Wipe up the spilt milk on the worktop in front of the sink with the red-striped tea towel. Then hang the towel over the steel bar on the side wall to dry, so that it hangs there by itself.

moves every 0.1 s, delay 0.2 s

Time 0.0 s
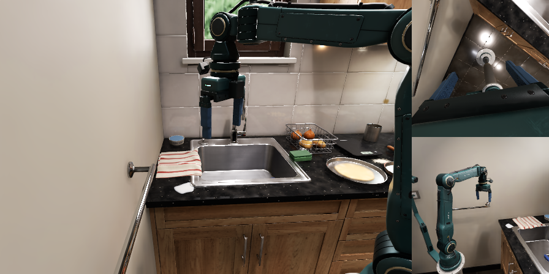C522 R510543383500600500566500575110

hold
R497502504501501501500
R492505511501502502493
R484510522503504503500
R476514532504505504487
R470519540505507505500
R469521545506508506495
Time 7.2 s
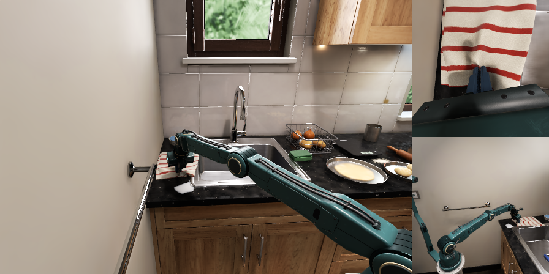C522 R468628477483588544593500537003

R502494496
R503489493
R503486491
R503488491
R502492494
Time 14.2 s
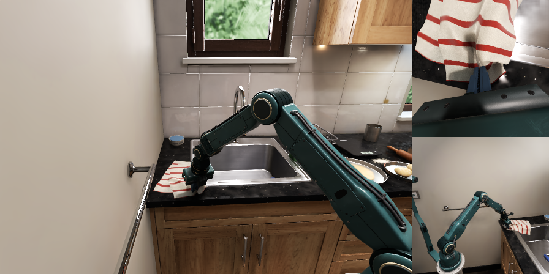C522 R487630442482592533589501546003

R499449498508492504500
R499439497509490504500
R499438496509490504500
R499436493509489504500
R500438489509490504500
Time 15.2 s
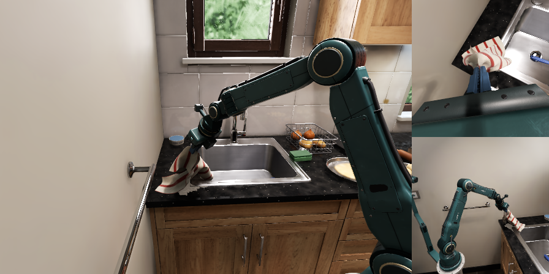C522 R488580434460578548572494569003

R500463479513483500500
R500463476513483500500
R501462474513483500500
R500462472513483500500
R500461470513483500500
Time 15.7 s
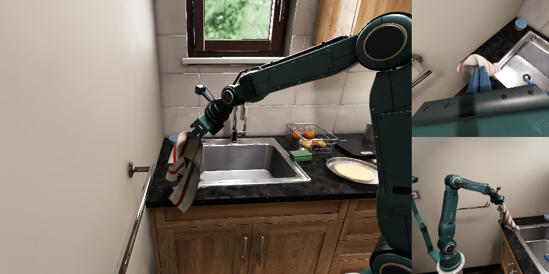C522 R488562424447568551550477583003

R500462469513483500500
R501462469513483500500
R501462468513483500500
R501462468513483500500
R501462468513483500500
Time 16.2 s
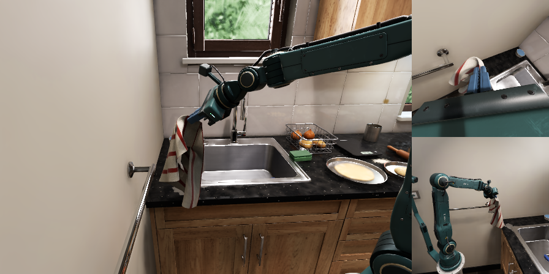C522 R488543409433557547526458587003

R501462468513483500500
R501462468513483501500
R501463468512483500500
R501463468513483500500
R501463467513483500500
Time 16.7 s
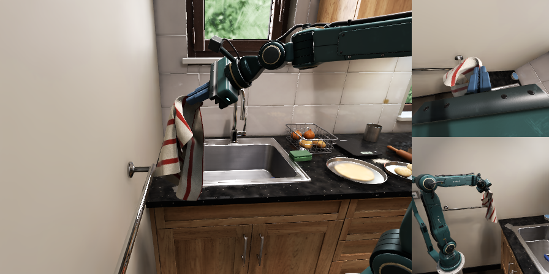C522 R488525394420547538502440580003

R501462467513483500500
R501462467513482500500
R500464468513482500500
R500466468513482500500
R498468469513483500500
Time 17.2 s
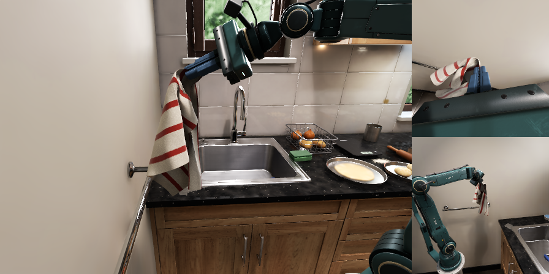C522 R489507378412541523481424562003

R497471469513483501500
R494474470513483501500
R493476471512483501500
R489477471512484501500
R485478468512484503500
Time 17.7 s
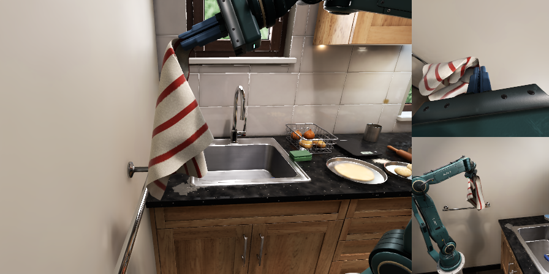C522 R487493363407537506467413537003

R473480462511485508500
R462483459509487512500
R453491460508489514500
R449499465507489513500
R446507469507489514500
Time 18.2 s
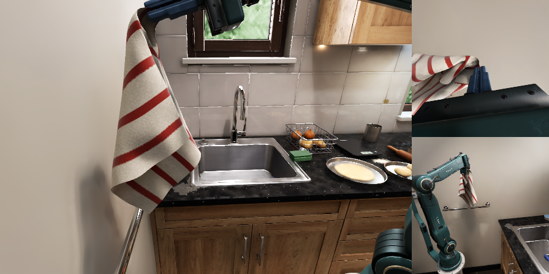C522 R475483346405528489471405512003

R449514475507489513500
R460528491506493510500
R474541509503496506500
R486551523
R493554529
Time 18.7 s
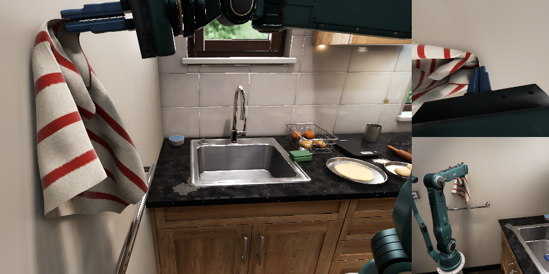C522 R453490335404512476489401498003

R498553530
R498550529
R499540522
R499529516
R499515508
